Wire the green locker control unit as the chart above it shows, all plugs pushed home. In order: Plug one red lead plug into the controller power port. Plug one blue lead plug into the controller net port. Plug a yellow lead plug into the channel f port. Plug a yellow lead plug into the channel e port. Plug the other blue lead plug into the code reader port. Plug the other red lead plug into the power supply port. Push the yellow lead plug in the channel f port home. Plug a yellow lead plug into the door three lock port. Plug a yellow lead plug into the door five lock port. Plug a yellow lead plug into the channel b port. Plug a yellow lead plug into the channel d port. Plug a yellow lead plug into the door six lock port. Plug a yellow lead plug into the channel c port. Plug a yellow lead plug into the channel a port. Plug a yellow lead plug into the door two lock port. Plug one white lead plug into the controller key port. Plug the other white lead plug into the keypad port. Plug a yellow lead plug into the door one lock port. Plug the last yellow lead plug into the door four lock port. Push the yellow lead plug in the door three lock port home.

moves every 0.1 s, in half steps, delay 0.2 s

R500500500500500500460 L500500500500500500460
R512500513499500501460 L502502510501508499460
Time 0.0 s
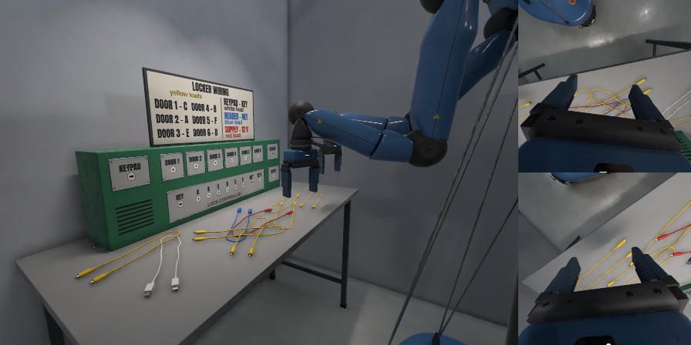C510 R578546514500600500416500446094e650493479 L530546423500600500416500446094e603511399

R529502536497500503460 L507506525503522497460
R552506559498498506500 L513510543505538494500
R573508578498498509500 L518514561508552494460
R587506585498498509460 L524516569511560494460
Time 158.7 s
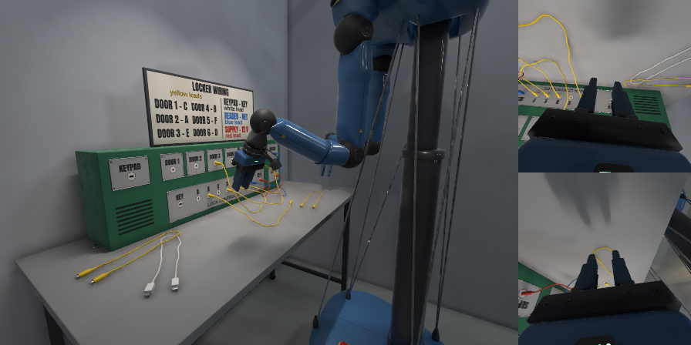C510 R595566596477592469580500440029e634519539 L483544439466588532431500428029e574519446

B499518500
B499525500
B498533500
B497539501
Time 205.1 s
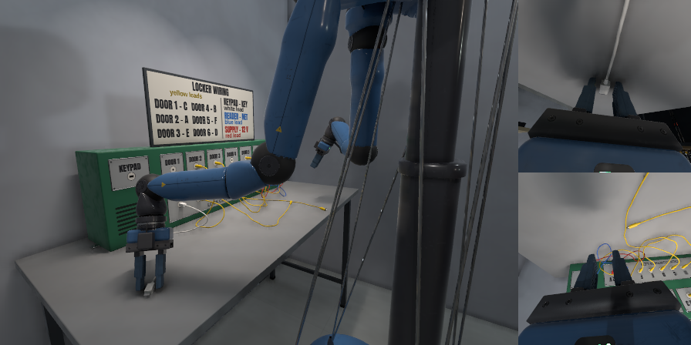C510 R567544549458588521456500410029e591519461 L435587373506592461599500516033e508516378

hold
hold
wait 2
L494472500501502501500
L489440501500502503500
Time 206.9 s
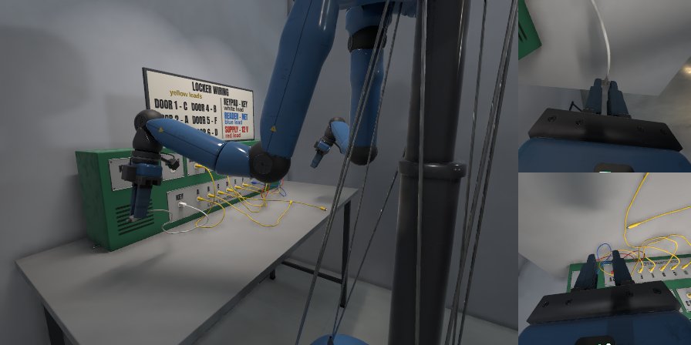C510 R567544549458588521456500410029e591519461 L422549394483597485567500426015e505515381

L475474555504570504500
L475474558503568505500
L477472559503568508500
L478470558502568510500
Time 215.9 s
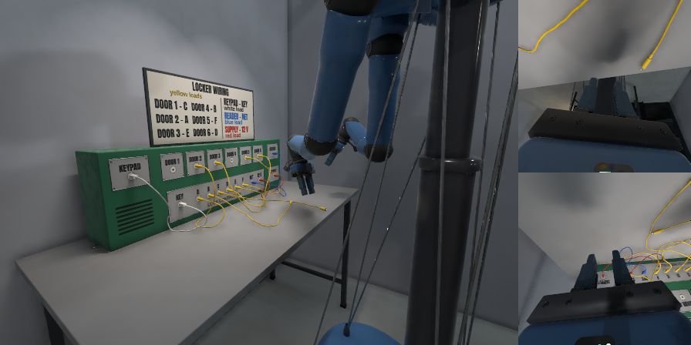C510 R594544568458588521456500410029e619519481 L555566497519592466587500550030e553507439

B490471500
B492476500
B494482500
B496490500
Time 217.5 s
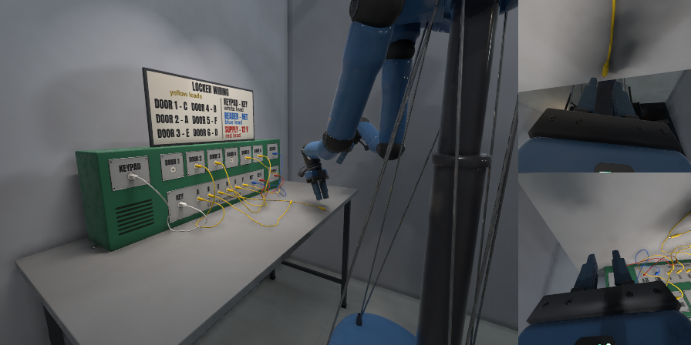C510 R609544579458588521455500410029e633519491 L570576508520592466587499549030e566506450

hold
hold
hold
L500498500
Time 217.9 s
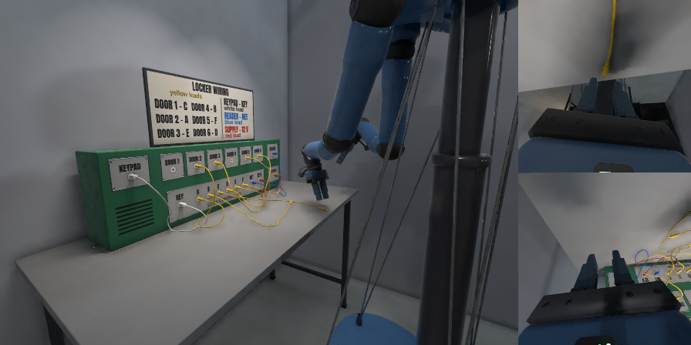C510 R609544579458588521455500410029e633519491 L570576508520592466587499549030e566506450

hold
hold
hold
L501518501
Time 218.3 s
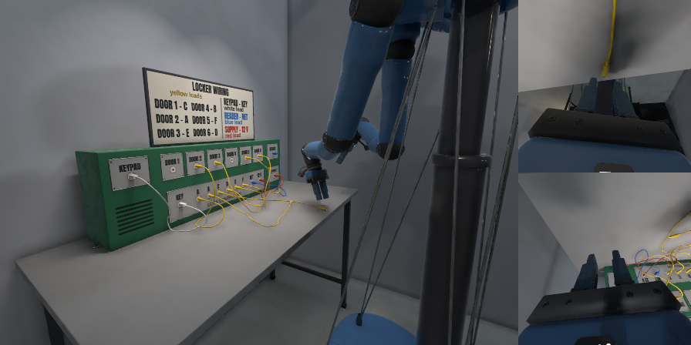C510 R609544579458588521455500410029e633519491 L570576508520592466587499549030e566506450

L500534503
L500540500
L499540499499500501500
L499534499
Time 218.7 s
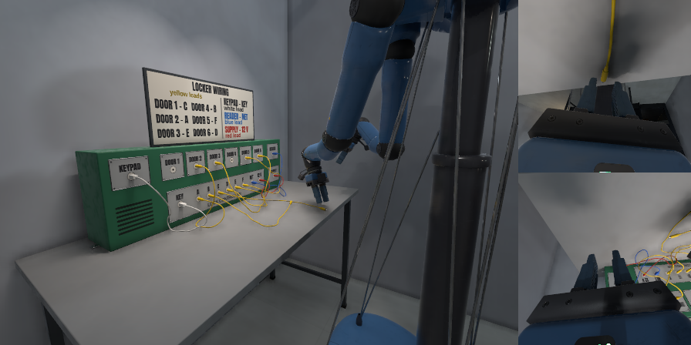C510 R609544579458588521455500411029e633519491 L570581508520592466587500549030e566505451

L501524499
L501510499
hold
L500502497500500500470
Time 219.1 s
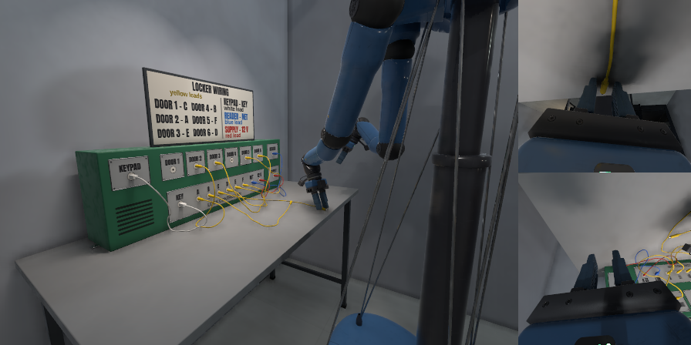C510 R609544579458588521455500410029e633519491 L570587508519592465587500549030e566503455

hold
hold
hold
L499502499
hold
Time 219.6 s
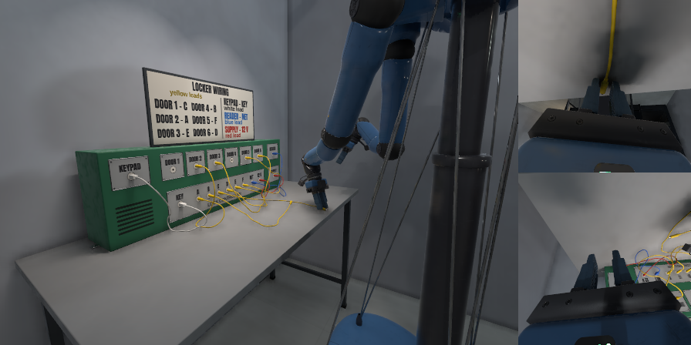C510 R609544579458588521455500411029e633519491 L570587508519592466587500549015e566503455

hold
hold
hold
L495480512507500501500
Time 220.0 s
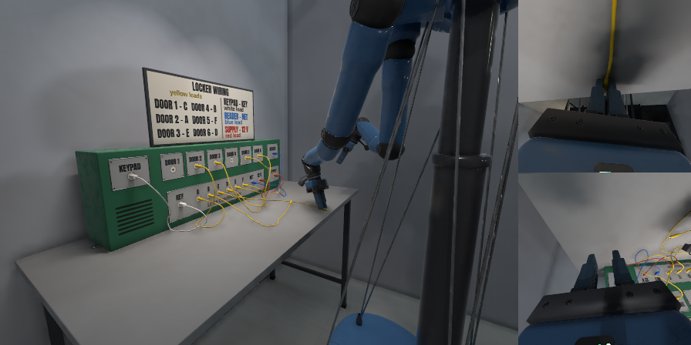C510 R609544579458588521455500410029e633519491 L570587508519592465587500549010e566503455

L490454523514498502500
L485426526520496502500
L481408521524496500500
L479394511526490501500
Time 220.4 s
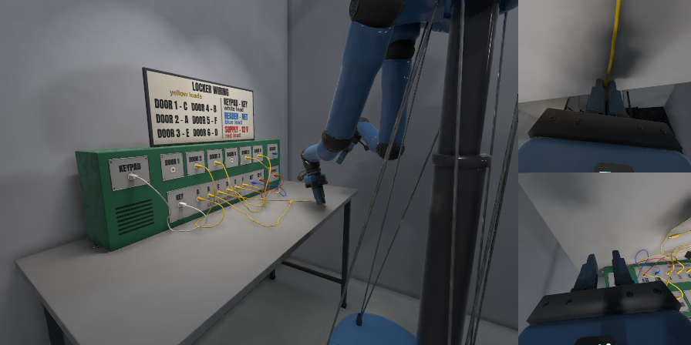C510 R609544579458588521455500410029e633519491 L568578512519595475586496550010e566507449

L477386499526484501500
L473400497520466499500
L468424503509444492500
L465444509503432487500
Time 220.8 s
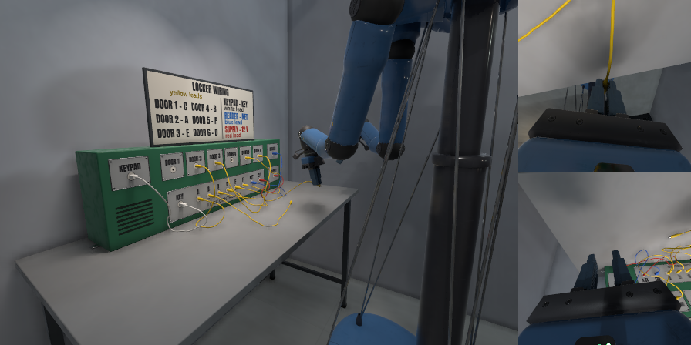C510 R609544579458588521455500410029e633519491 L564557513519598494581488558010e565511440

L462454512500430484500
L459462510496430483500
L455466506495432482500
L447470496495432482500
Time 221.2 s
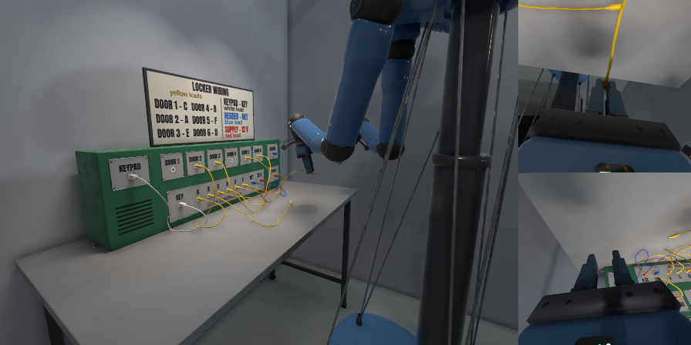C510 R609544579458588521455500410029e633519491 L555544515529595510534480592010e561512437

L438474485493432483500
L427480470493432486500
L417486455493430486500
L409492440494430489500
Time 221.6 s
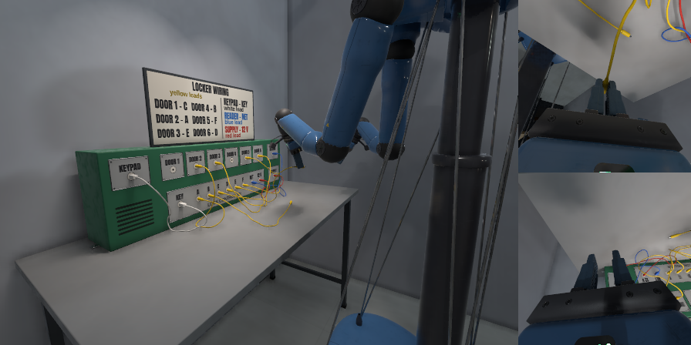C510 R609544579458588521455500410029e633519491 L543539513533592521487482598010e557512434

L401498425494430492500
L399500418494430492500
L399500418494430492500
L396500418493430493500
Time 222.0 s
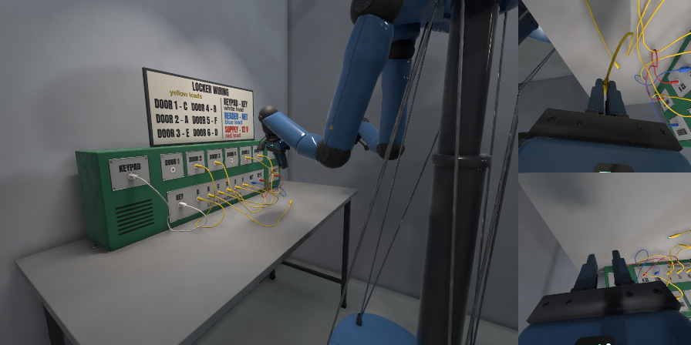C510 R609544579458588521455500410029e633519491 L520537497525590535432490573010e554516422

L395500420490430494500
L392500429491430495500
L389502442493430496500
L384502453493430496500
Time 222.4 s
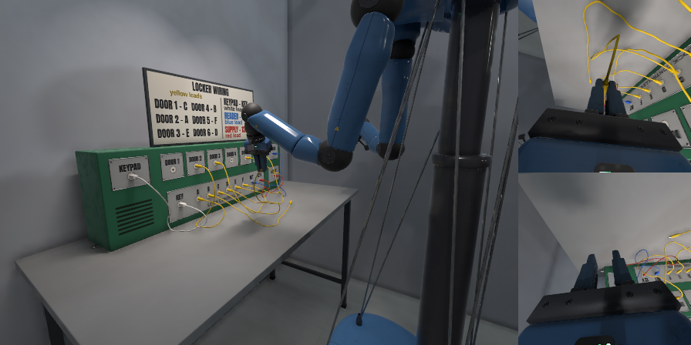C510 R609544579458588521455500410029e633519491 L497537479510591539404498527010e552516416

L380500461494430498500
L373496465496428499500
L371492468497428500500
L369488470497430503500
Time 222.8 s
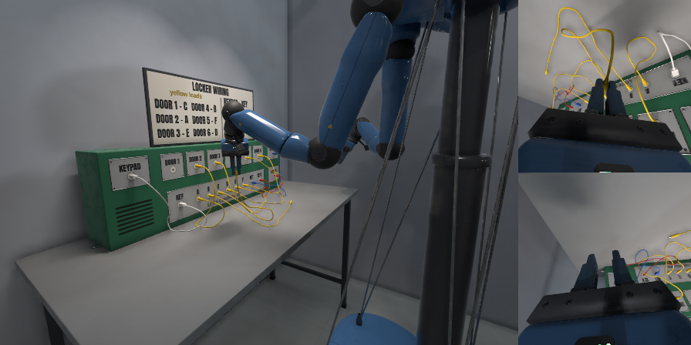C510 R609544579458588521455500410029e633519491 L474537471494593537402502480010e545514416

L368484468499430504500
L374482471500438506500
L385482479500448506500
L410486495502466504500
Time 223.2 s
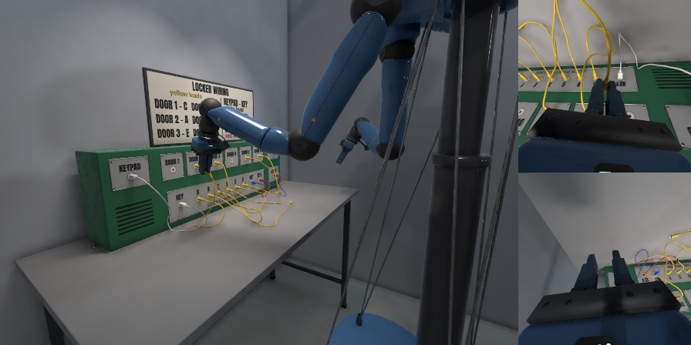C510 R609544579458588521455500410029e633519491 L442534463474593527429501429010e528506420

L441490512500484503500
L468494515
L488496511
L498498506
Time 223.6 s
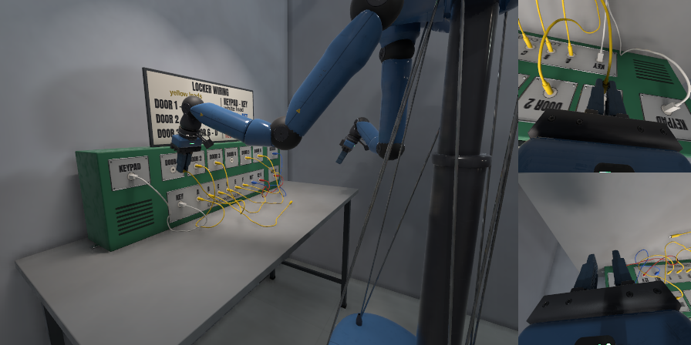C510 R609544579458588521455500410029e633519491 L428533463469592523442501418010e519501422

hold
hold
hold
hold
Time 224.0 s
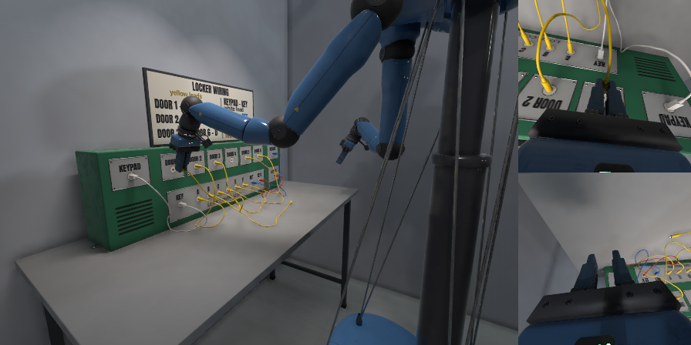C510 R609544579458588521455500410029e633519491 L427532464468592523442500419010e518499423

L500500500
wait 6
L494498500500498500500
L489498501
L489498504500498500500
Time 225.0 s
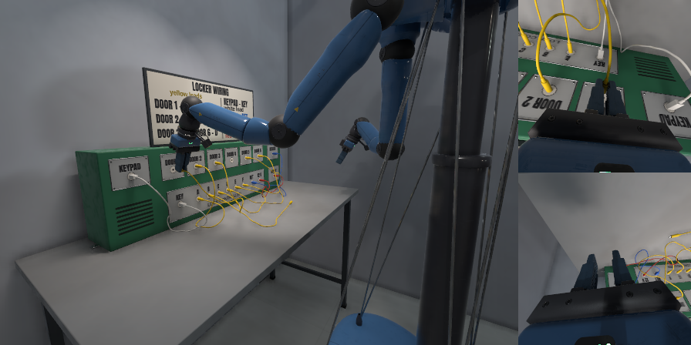C510 R609544579458588521455500410029e633519491 L427533464468592523442500419010e518499423

L490498505
L492498506
L492500506
L491500508
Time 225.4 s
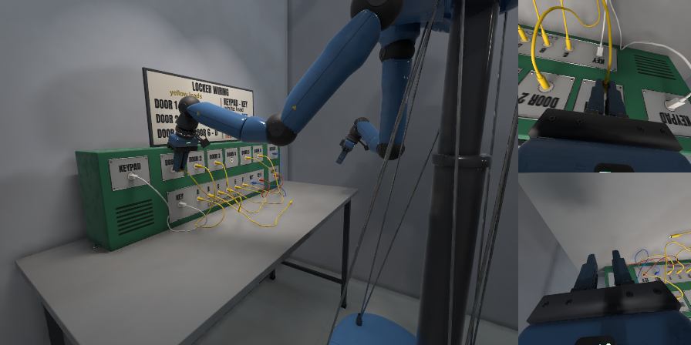C510 R609544579458588521455500410029e633519491 L425532464468592522443500418010e516498424

L489498506
L486498509
L481498512
L477498514502500504500
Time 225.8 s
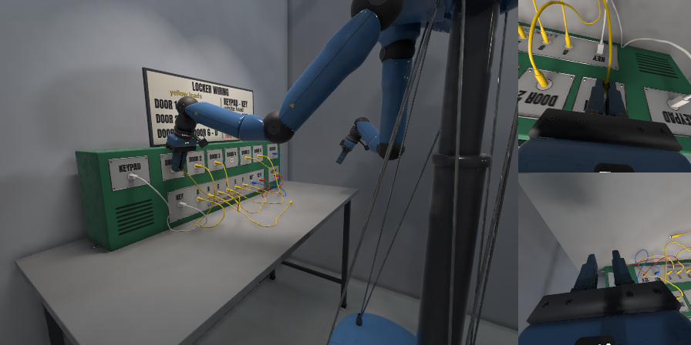C510 R609544579458588521455500410029e633519491 L423532466469592522443500418010e514496425

L474500517
L478498513
L482498511
L492498503
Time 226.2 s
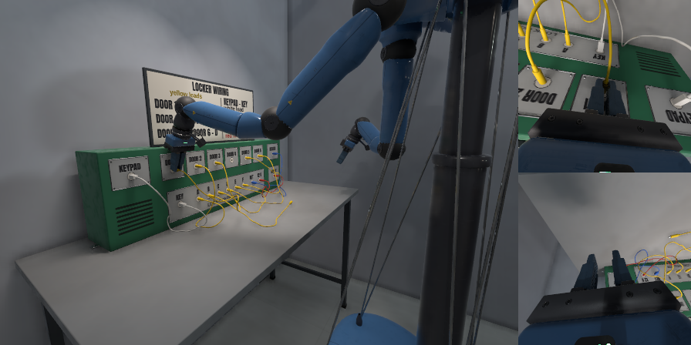C510 R610544579458588521456500410029e633519491 L422532467470593521443500418010e512493426

L500498497
L503498497
hold
hold
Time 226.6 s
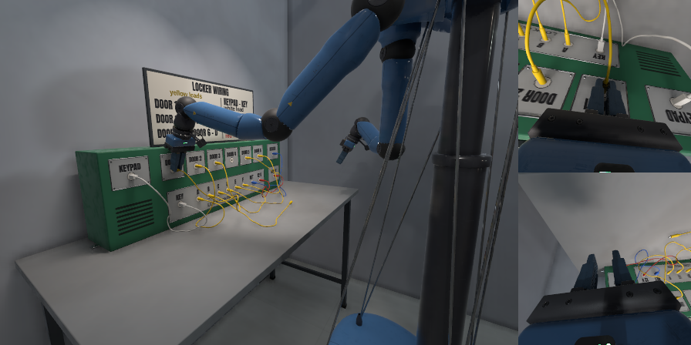C510 R609544579458588521455500411029e632519491 L422533467468592522443500418010e514496425

L501498499500500500516
hold
hold
hold
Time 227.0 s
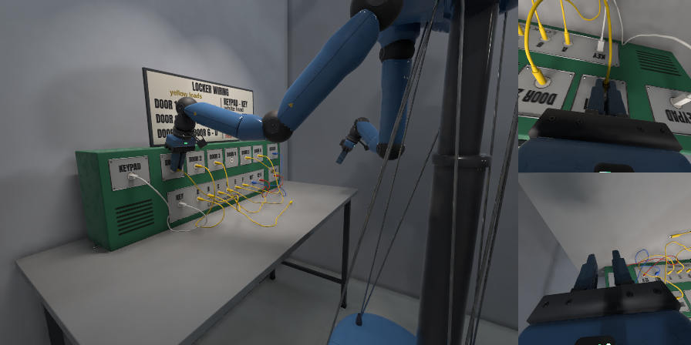C510 R609544579458588521455500411029e633519491 L422533467468592522443500418010e514495425

hold
hold
hold
hold
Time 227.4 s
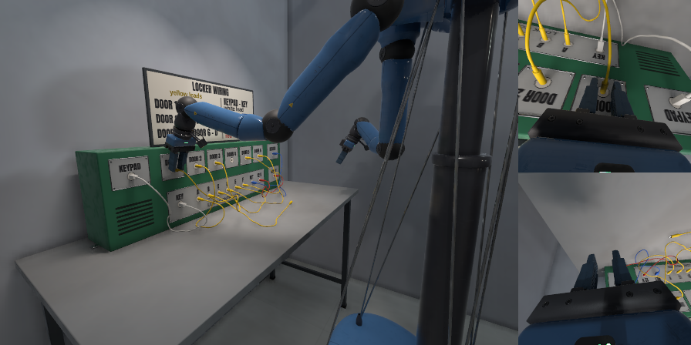C510 R609544579458588521455500410029e633519491 L422532466468592522443500418026e514495425

L510472495
L521446494500502500500
L548448521500512500500
L574466555500522500500
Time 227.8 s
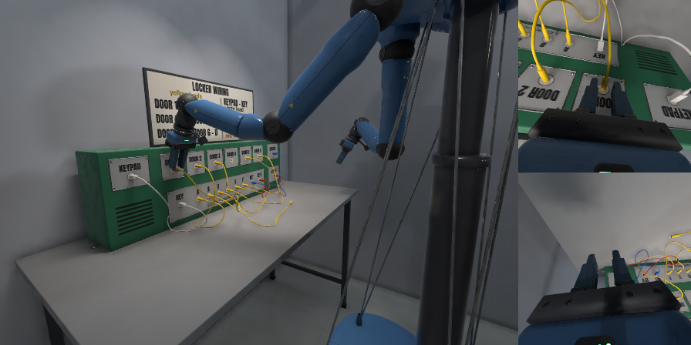C510 R609544579458588521455500410029e633519491 L423528466468592522443500418026e514496425

L590490580500530500500
L595510592499534499500
L599520593499536499500
L603520589500538497500
